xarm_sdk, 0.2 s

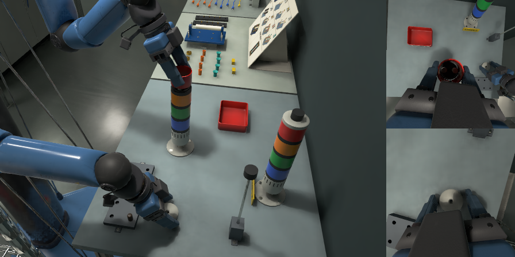R 462 -179 841, 46 16 -87, 34 -94 0, 68. L 466 67 1094, 47 -8 -88, -17 -98 0, 55. Base. Camera 544 -560 1503, -5 72 -69, 100 9 2
right.set_servo_cartesian([462.0, -179.0, 841.1, 180.0, -29.0, 19.8])
right.set_gripper_position(615)
left.set_servo_cartesian([466.4, 66.5, 1094.2, -179.8, -28.5, -10.2])
left.set_gripper_position(493)
base.move(0.0, 0.0, 0.0)

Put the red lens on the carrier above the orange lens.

right.set_servo_cartesian([461.2, -178.6, 841.2, 180.0, -29.0, 19.8])
left.set_servo_cartesian([466.7, 66.4, 1084.1, -179.8, -28.6, -10.2])
left.set_gripper_position(440)
base.move(0.1, -0.1, 0.0)
